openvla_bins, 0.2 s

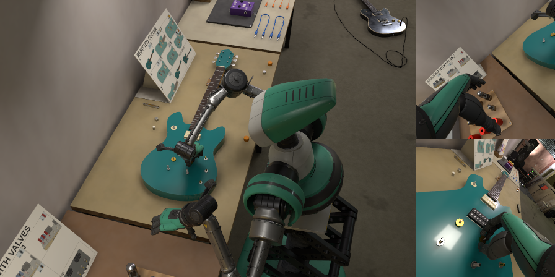R -74 95 1739, 2 67 75, 20 -73 65, 13, tips 17 31 124, 23 61 125, 5 58 125, -11 43 56, -22 42 51. L -99 284 1295, 3 68 74, 93 24 -26, 96, tips 15 12 123, 21 -106 124, 4 -106 125, -13 -107 122, -28 -104 102. Base. Camera 1400, -3 -68 -74

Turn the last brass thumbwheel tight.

128 128 128 126 76 71 50 128 125 128 128 130 128 128 129 128 128 128 128 128 128 128 128 128 128 128 128 128 255 128 128 128 128 128 128 128 128 128 128 128 128 128 128 128 128 128 128
